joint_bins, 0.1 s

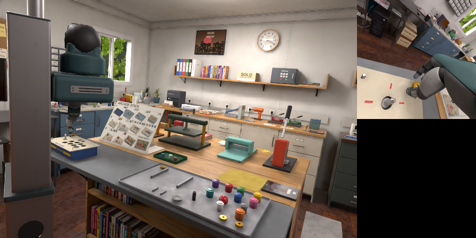R joints -81 76 78 -11 0, 146 638 79, 0 0 -100, 16 99 0, 17, tips 15 24 124, 15 69 125, 7 43 74. Torso joints 860. Base. Camera -138 -836 452, 58 80 -16, 82 -57 9

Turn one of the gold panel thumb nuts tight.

130 129 124 130 128 40 127 127 128 128 128 128 128 128 128 128 128 128 128
